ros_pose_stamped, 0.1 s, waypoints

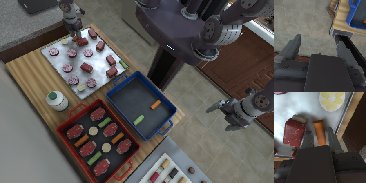R 360 -467 23, -1 1 -100, 37 -93 -1, 38. L 217 444 231, 0 0 -100, 1 -100 0, 94. Base. Camera 638 256 774, -38 -21 -90, -72 67 15
right_pose: {position: {x: 0.3604, y: -0.4666, z: 0.0233}, orientation: {x: -0.982, y: -0.190, z: 0.002, w: 0.003}}
right_gripper: {position: 0.0379}
left_pose: {position: {x: 0.2166, y: 0.4440, z: 0.2314}, orientation: {x: 1.000, y: 0.006, z: -0.002, w: 0.000}}
left_gripper: {position: 0.0940}
base: {forward: 0.0000, left: 0.0000, turn_left: 0.000}

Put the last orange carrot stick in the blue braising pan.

right_pose: {position: {x: 0.3604, y: -0.4663, z: 0.0214}, orientation: {x: -0.983, y: -0.185, z: 0.000, w: 0.002}}
right_gripper: {position: 0.0199}
left_pose: {position: {x: 0.2165, y: 0.4442, z: 0.2313}, orientation: {x: 1.000, y: 0.006, z: -0.002, w: 0.001}}
base: {forward: 0.0005, left: 0.0002, turn_left: -0.001}
